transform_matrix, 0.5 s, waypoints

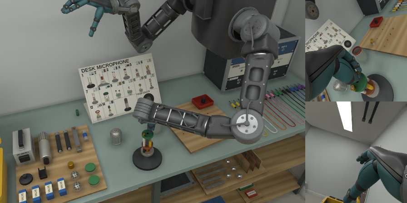R 583 -62 629, 76 30 -57, 61 -7 79, 96, tips 15 -12 123, 21 106 124, 4 106 125, -13 107 122. L 378 112 184, 0 0 -100, 50 86 0, 2, tips 15 -37 124, 24 -55 126, 5 -53 124, -10 -44 55. Base. Camera 734 885 1009, -33 -71 -62, -91 41 2
right matrix: -0.200 0.613 0.764 0.583 0.950 -0.069 0.304 -0.062 0.239 0.787 -0.569 0.629; gripper: 0.096; thumb: 0.015 -0.012 0.123; index: 0.021 0.106 0.124; middle: 0.004 0.106 0.125; ring: -0.013 0.107 0.122
left matrix: -0.864 0.503 0.000 0.378 0.503 0.864 -0.005 0.112 -0.003 -0.004 -1.000 0.184; gripper: 0.002; thumb: 0.015 -0.037 0.124; index: 0.024 -0.055 0.126; middle: 0.005 -0.053 0.124; ring: -0.010 -0.044 0.055
base: 0.000 0.000 0.000

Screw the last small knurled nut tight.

right matrix: -0.201 0.614 0.764 0.583 0.950 -0.069 0.305 -0.062 0.239 0.787 -0.569 0.629
left matrix: -0.044 0.999 -0.001 0.378 0.999 0.044 -0.003 0.110 -0.003 -0.001 -1.000 0.184; gripper: 0.000; thumb: 0.016 -0.048 0.121; index: 0.022 -0.048 0.123; middle: 0.005 -0.050 0.123
